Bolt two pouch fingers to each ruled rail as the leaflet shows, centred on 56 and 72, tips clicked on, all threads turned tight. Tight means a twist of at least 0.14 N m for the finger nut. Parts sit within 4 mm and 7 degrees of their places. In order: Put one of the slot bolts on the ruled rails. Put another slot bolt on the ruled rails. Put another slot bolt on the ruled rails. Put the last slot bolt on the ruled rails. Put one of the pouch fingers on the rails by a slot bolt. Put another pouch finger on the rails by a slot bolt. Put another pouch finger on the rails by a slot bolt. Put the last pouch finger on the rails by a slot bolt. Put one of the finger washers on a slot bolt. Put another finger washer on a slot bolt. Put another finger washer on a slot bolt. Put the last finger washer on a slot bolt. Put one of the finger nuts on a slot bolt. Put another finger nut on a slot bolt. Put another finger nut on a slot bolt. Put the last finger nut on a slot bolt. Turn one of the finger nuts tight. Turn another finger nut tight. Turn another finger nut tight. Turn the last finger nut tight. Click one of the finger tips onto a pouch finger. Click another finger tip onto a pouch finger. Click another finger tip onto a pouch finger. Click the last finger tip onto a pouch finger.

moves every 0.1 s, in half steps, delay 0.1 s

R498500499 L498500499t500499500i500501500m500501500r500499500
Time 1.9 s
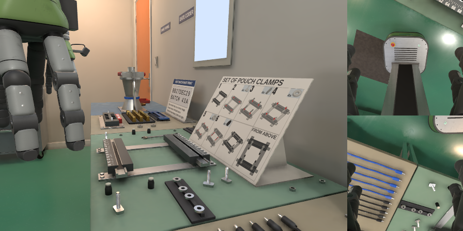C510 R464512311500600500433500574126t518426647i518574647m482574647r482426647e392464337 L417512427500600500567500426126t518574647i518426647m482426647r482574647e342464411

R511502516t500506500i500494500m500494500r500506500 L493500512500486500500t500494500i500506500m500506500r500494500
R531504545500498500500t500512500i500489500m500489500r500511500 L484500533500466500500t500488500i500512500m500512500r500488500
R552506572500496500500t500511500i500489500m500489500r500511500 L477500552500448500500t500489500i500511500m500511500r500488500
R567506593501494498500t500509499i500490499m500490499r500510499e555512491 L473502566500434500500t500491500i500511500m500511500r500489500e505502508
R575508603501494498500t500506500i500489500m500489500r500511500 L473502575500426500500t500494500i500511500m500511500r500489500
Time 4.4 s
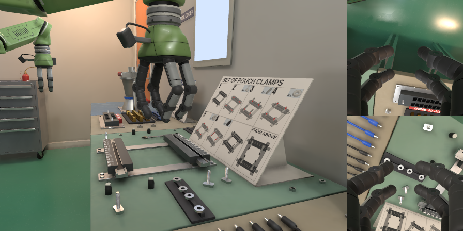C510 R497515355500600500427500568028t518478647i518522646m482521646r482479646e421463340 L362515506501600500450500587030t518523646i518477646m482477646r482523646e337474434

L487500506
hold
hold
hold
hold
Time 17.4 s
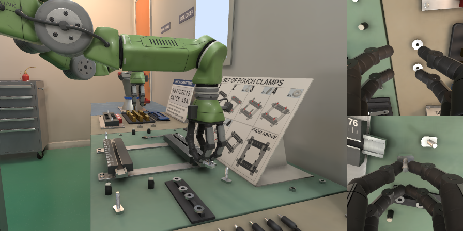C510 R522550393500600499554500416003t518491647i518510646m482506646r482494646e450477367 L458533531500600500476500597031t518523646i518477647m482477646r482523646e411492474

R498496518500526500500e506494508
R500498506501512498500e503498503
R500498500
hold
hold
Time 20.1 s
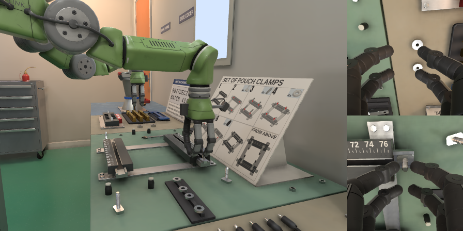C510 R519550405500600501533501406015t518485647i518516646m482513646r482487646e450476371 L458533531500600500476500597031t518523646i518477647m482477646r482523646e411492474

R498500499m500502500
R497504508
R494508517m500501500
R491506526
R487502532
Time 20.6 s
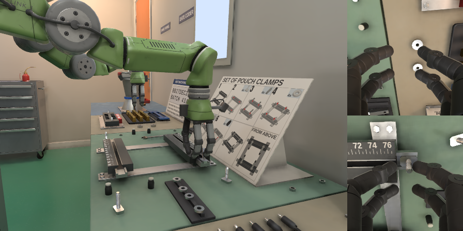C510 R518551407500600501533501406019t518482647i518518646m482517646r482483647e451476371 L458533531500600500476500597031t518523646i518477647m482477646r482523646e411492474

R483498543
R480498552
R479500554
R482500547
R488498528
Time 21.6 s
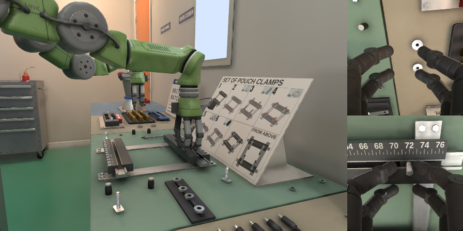C510 R513552423500600501533501406020t518482647i518518647m482518646r482483647e451476377 L458533531500600500476500597031t518523646i518477647m482477646r482523646e411492474

R507446481500498500500
R526442450500492500500e504486482
R542460415500484500500 L499498497
R555480396500480500500
R556498392498478499500
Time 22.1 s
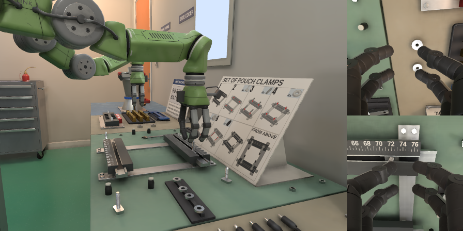C510 R518542413500600501539501408020t518482647i518518647m482518646r482482647e451473373 L458533532500600500476500597031t518523646i518477647m482477646r482523646e411492474

R553520400497478501500
R547534413498480499500
R535536434498486499500
R522528455499490497500
R510514478
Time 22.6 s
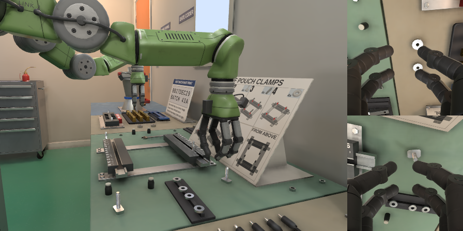C510 R531547389499600501554501416020t518482647i518518647m482518646r482482647e458476368 L459533531500600500476500597031t518523646i518477647m482477646r482523646e411492474

R501504492
hold
hold
Re503518503
Re503518503
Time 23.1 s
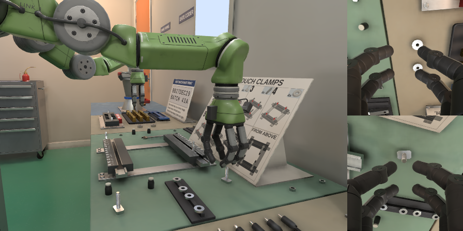C510 R533549386500600500556500417020t518482647i518518647m482518646r482482647e458477367 L458533531500600500476500597031t518523646i518477647m482477646r482523646e411492474

Re503512503
R498498499500500500500e502508501 Le502498501
hold
hold
R498518499
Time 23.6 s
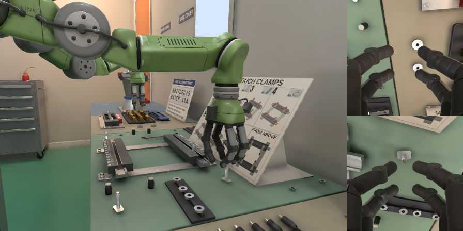C510 R533549387500600500556500417020t518482647i518518647m482518646r482482647e458479367 L458533531500600500476500597031t518523646i518477647m482477646r482523646e411492474

R498536499
R498540499
R498532499
R496518499
hold
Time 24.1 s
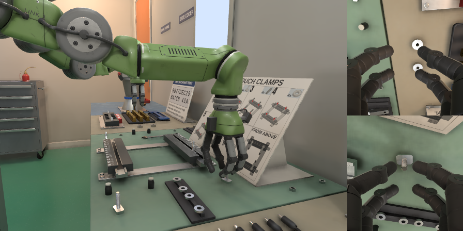C510 R533556387500600500556500417020t518482647i518518647m482518646r482482647e459482367 L458533531500600500476500597031t518523646i518477647m482477646r482523646e411492474

R499498497
hold
hold
hold
Rt500505500i500495500m500495500r500505500
hold
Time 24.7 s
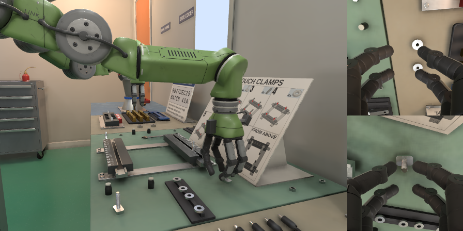C510 R533557387500600500556500417020t518482647i518518647m482518646r482482647e459482367 L458533531500600500476500597031t518523646i518477647m482477646r482523646e411492474

R498498499t500505500i500495500r500506500
Rt500505500i500495500m500495500r500506500
Rt500505500i500495500m500495500r500506500
Rt500505500i500495500m500495500r500506500
Rt500500499i500499500m500495500r500506500
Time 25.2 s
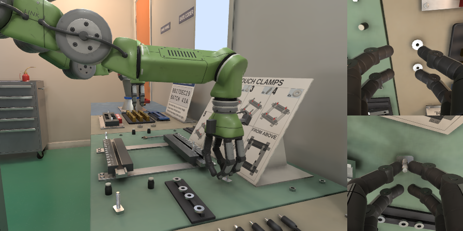C510 R533557387500600500556500417005t518490647i518511647m482510647r482491647e459482367 L458533531500600500476500597031t518523646i518477647m482477646r482523646e411492474

Rt500500499i500500499m500495500
Rt500504498i500495498m500498499r500503498
Rt500508497i500490496m500493496r500508495
Rt500508497i500489496
Rr500508496
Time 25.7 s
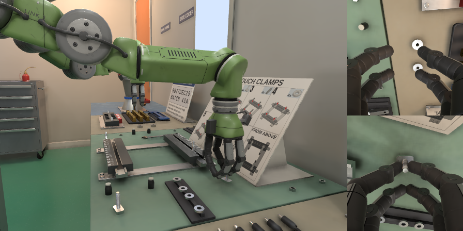C510 R533557387500600500556500417003t518491646i518510647m482507646r482495646e459482367 L458533531500600500476500597031t518523646i518477647m482477646r482523646e411492474

Rt500507498m500493497
hold
R500488500
R498468499
R498446499
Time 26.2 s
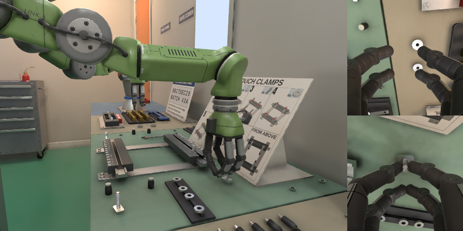C510 R533556387500600500556500417003t518491647i518510647m482507646r482495646e459482367 L458533531500600500476500597031t518523646i518477647m482477646r482523646e411492474

R498430499
R498432499
R498446499
R499466497
hold
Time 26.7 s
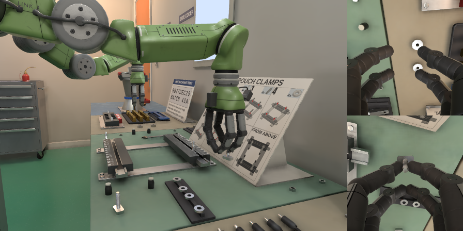C510 R532542387501600500556500417003t518491647i518510647m482507646r482495646e458476367 L458533531500600500476500597031t518523646i518477647m482477646r482523646e411492474

hold
hold
R498498499 B498503500
B491511500
B481523500
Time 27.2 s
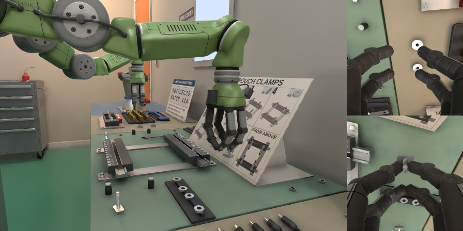C510 R532540387500600500556500417003t518491647i518510647m482507646r482495646e457475367 L458533532500600500476500597031t518523646i518477647m482477646r482523646e411492474

B471535500
B465543500
B462545501
B463544501
B468539500
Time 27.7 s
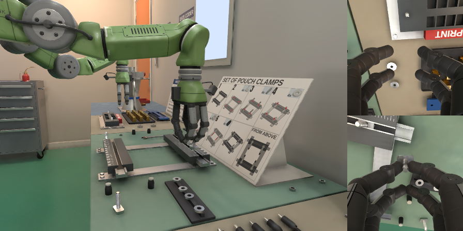C510 R509539401501600500556499417003t518491647i518510647m482507646r482495646e437475379 L435533546500600500476501597031t518523646i518477647m482477646r482523646e391492486

B475530500
B484518500
hold
hold
hold
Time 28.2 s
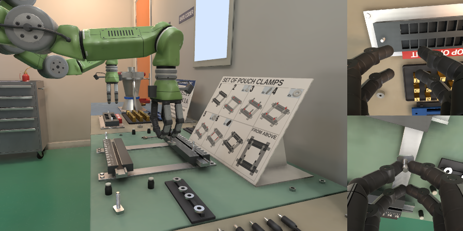C510 R497539409501600500556499417003t518491647i518510647m482507646r482495646e422475388 L422533553500600499476501597031t518523646i518477647m482477646r482523646e375492495

hold
hold
hold
hold
hold
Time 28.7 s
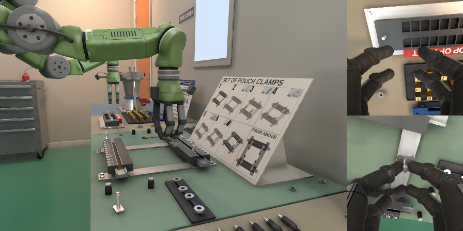C510 R498539408500600500556500417003t518491647i518510647m482507646r482495646e422475388 L423533553500600500476500597031t518523646i518477647m482477646r482523646e376492495

hold
hold
R496500530500504500500
R490498564500506500500
R488498595500508500500
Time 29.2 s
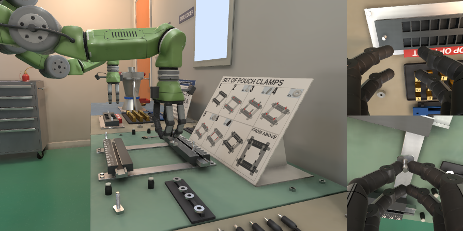C510 R498540410500600500556500417003t518491647i518510647m482507646r482495646e422475388 L424533552500600500476500597031t518523646i518477647m482477646r482523646e376492495

R489498612500512500500
R490500621501512498500
R489500623503512499500
R487500623502512501500e536490567 Le506498506
R487498623502512501500
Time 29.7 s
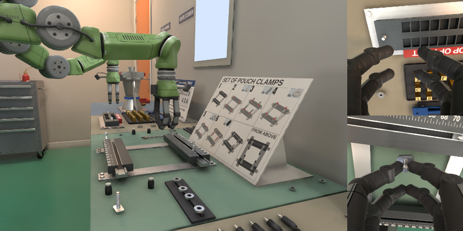C510 R496540443500600500546500411003t518491647i518510647m482507646r482495646e427471401 L424533553500600500476500597031t518523646i518477647m482477646r482523646e376492495

R487506623503512499500
R489512619503512499500
R487526610501512498500
R489534598503512499500
R492534571503510499500
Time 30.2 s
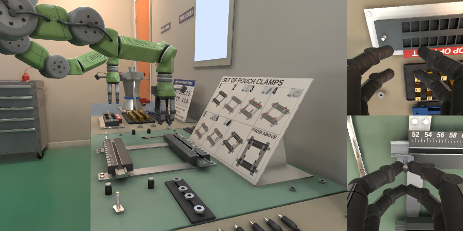C510 R493544474500600499536499407003t518491647i518510647m482507646r482495646e436466420 L424533553500600500476500597031t518523646i518477647m482477646r482523646e376492495

R495528545503506499500
R495516520
hold
hold
hold
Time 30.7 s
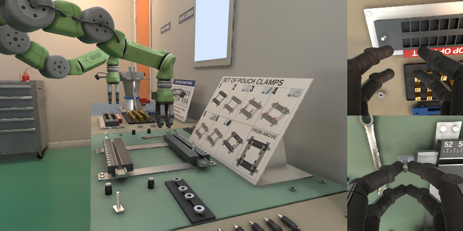C510 R492549483500600500533500406003t518491647i518510647m482507646r482495646e440463430 L424533553500600500476500597031t518523646i518477647m482477646r482523646e376492495

hold
hold
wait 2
R493498491
hold
hold
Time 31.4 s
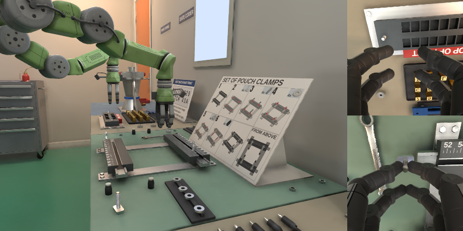C510 R492549483500600500533500406003t518491647i518510647m482507646r482495646e439463430 L424533553500600500476500597031t518523646i518477647m482477646r482523646e376492495

hold
R496498494
hold
R494502494503502499500
R493506491e498516493
R493506483503502499500e498522489
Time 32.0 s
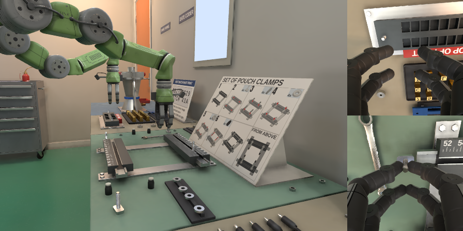C510 R492549483500600501532501405003t518491647i518510647m482507646r482495646e439464429 L424533553500600500476500597031t518523646i518477647m482477646r482523646e376492495

R500500477e501520485
R503500472e503516484
R505500472e506516487
R505500474e506512487
R504500476e506512489
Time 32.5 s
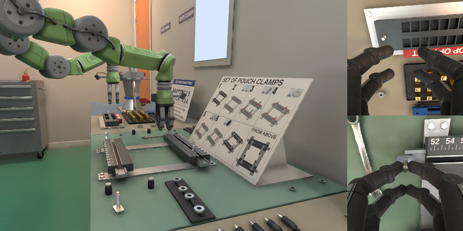C510 R493550478501600502531501405003t518491647i518510647m482507646r482495646e437470424 L424533553500600500476500597031t518523646i518477647m482477646r482523646e376492495

R502500482
hold
hold
hold
hold
hold
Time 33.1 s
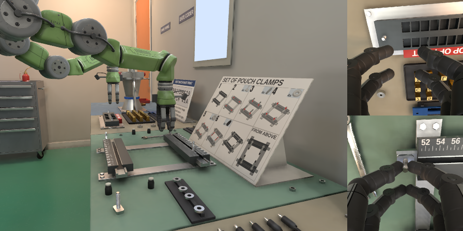C510 R494550475501600502532501405003t518491647i518510647m482507646r482495646e436473422 L424533553500600500476500597031t518523646i518477647m482477646r482523646e376492495

hold
R497500497
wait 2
Ri500492497m500494497r500507497
Rt500503499i500496499m500497499r500503499
Rt500499500i500501500m500501500r500499500
hold
Rt500498500i500501500m500502500r500498500
Rt500498500i500502500m500502500r500498500
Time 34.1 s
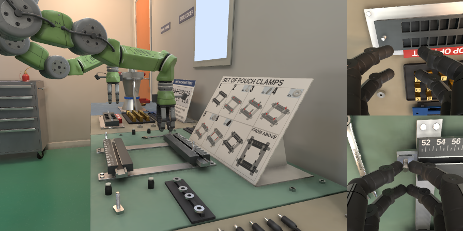C510 R494551475501600502532501405007t518490647i518512647m482509646r482493646e436473422 L424533553500600500476500597031t518523646i518477647m482477646r482523646e376492495

Rt500496500i500504500m500504500r500496500
Rt500493499i500507499m500508500r500490500
Ri500505499
R497498497i500503500
Rr500496500
R499502489m500502500
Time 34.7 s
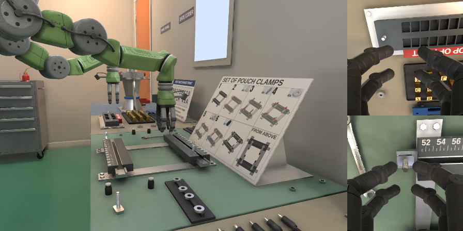C510 R494551475501600502532501405020t518482646i518518646m482516646r482484646e437473422 L424533553500600500476500597031t518523646i518477647m482477646r482523646e376492495

R503510480
R506510470
R505504466
R511500455
R515498444
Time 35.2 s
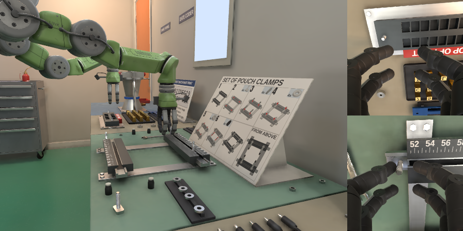C510 R496552471501600502532501405021t518482646i518519647m482518646r482482646e436474419 L424533553500600500476500597031t518523646i518477647m482477646r482523646e376492495

R516498440
R515500444
R509500461
R502500482
hold
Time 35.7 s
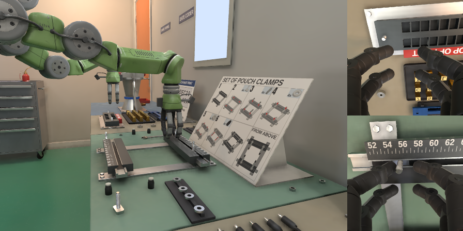C510 R500552458501600502532502405021t518482646i518519647m482518646r482482646e436477412 L424533553500600500476500597031t518523646i518477647m482477646r482523646e376492495

hold
hold
hold
R496468494501498498500 L511498474500518500500t500497500i500504500m500503500r500497500
R494440487501490498500 L526498450500538500500t500496500i500505500m500504500r500496500
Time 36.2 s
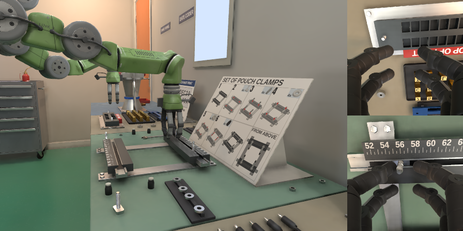C510 R500552458501600502532501405021t518482646i518519647m482518646r482482646e436477412 L424533553500600500476500597031t518523646i518477647m482477646r482523646e376492495

R489428452500466500500 L537498428500554500500t500496500r500496500
R486436411499442502500 L543500418500564500500t500497499i500506498m500505499r500495499
R487454383498430499500e476520441 L545500412501570498500t500486495i500520492m500520493r500480492
R487474373498426499500e473530442 L543500411501570498500t500498499i500504499m500503499r500496499
R486490370497426501500 L536502413498568499500t500491497i500513495m500513495r500487495
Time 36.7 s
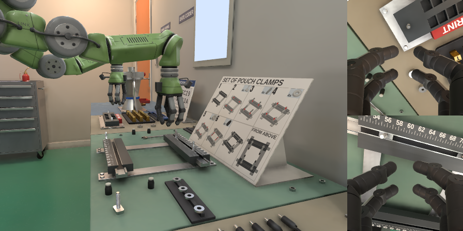C510 R499537442502600502563501422021t518482646i518518647m482518646r482482646e429477402 L434533535500600500524500597013t518516645i518487644m482486645r482514645e375492487

R487496371497424501500 L530506413498568499500t500507503i500489504m500490504r500510504
R489502371497424501500 L519512414498568499500
R489502371498424499500 L509514412500570500500m500490504
R487502373496426499500 L498518413501570498500
R488502375496426499500 L492524413499568497500
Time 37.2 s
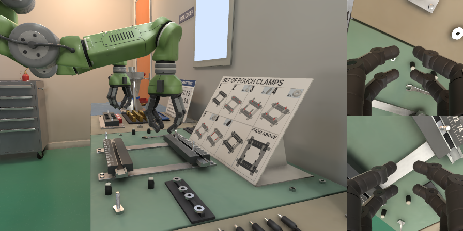C510 R496535409501600502598500479021t518482646i518518647m482518646r482482646e420484387 L441535513499600500577500564018t518518646i518483646m482483646r482516646e372491480

R487502377497424501500 L483528414498568499500
R489502378497424501500e504522470 L477530414497568501500e486502491
R488502382497426501500 L474532415498568499500
R487500383496426499500 L474532417498568499500
R488498388496428499500 L474530421500566500500
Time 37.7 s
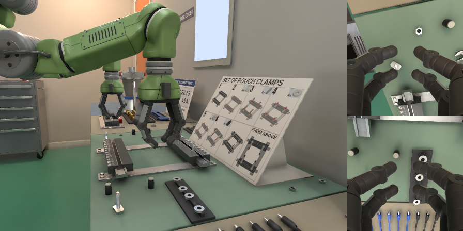C510 R494536378500600502590499545021t518482646i518518647m482518646r482482646e417489378 L437542490500600500600500506020t518518646i518482646m482482647r482518646e362493473

R487500396497434501500 L476528428500562500500
R490500418497448501500 L479524444498548499500
R492500444498462499500 L486516461498534499500
R495500473498480499500 L492510480498518499500
R494500492 L496504494
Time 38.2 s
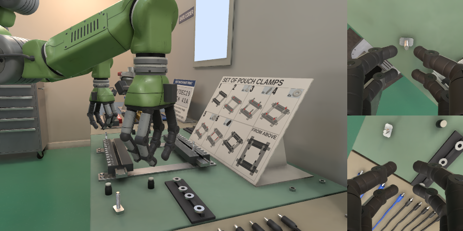C510 R491535354500600501555499583021t518482646i518518647m482518646r482482646e418492372 L432549473500600501591500458020t518518646i518482646m482482647r482518646e354495473

hold
hold
hold
hold
hold
R499500502
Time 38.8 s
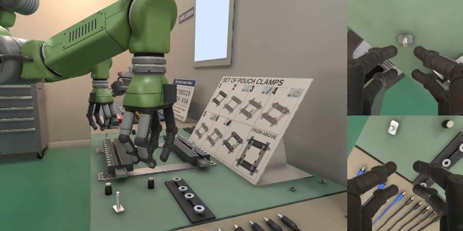C510 R491535353500600500553500585021t518482646i518518647m482518646r482482646e418492372 L432549472500600500590500456020t518518646i518482646m482482647r482518646e354495473

R499500504
hold
R497500501
hold
R498500499500498500500
Re506490500 L498510499e508492501
Re506488500 L498528499e508500501
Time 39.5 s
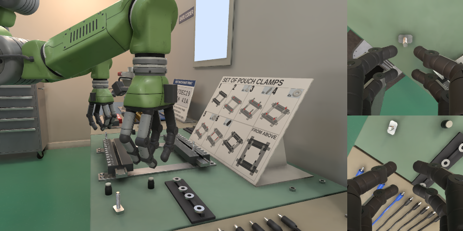C510 R491536353500600500552500585021t518482646i518518647m482518646r482482646e418492372 L432549472500600500590500456020t518518646i518482646m482482647r482518646e354495473

L498540499
L498540499
L498526499
L497512501
hold
